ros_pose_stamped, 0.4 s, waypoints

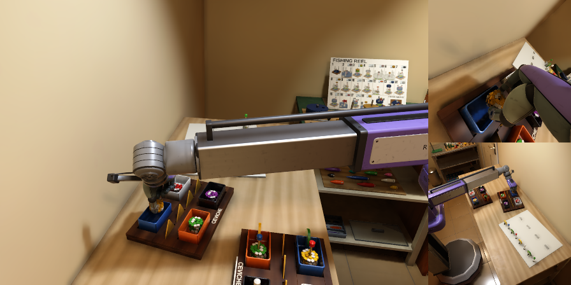R 841 127 71, -1 0 -100, 30 -95 0, 14, tips 15 24 123, 15 72 123, 6 35 83, -8 31 75, -18 31 67. Base. Camera 536 736 599, 20 -86 -46, -97 -23 1
pose: {position: {x: 0.8405, y: 0.1271, z: 0.0707}, orientation: {x: 0.989, y: 0.151, z: -0.003, w: 0.000}}
gripper: {position: 0.0141}
thumb: {thumb_x: 0.0151, thumb_y: 0.0243, thumb_z: 0.1226}
index: {index_x: 0.0152, index_y: 0.0717, index_z: 0.1232}
middle: {middle_x: 0.0065, middle_y: 0.0350, middle_z: 0.0829}
ring: {ring_x: -0.0084, ring_y: 0.0306, ring_z: 0.0752}
little: {little_x: -0.0178, little_y: 0.0314, little_z: 0.0672}
base: {forward: 0.0000, left: 0.0000, turn_left: 0.000}

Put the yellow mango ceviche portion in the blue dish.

pose: {position: {x: 0.8402, y: 0.1267, z: 0.0640}, orientation: {x: 0.989, y: 0.150, z: 0.000, w: -0.001}}
gripper: {position: 0.0002}
thumb: {thumb_x: 0.0152, thumb_y: 0.0274, thumb_z: 0.1216}
index: {index_x: 0.0152, index_y: 0.0697, index_z: 0.1232}
middle: {middle_x: 0.0065, middle_y: 0.0353, middle_z: 0.0836}
ring: {ring_x: -0.0085, ring_y: 0.0305, ring_z: 0.0749}
little: {little_x: -0.0171, little_y: 0.0318, little_z: 0.0680}
base: {forward: 0.0000, left: 0.0001, turn_left: 0.000}
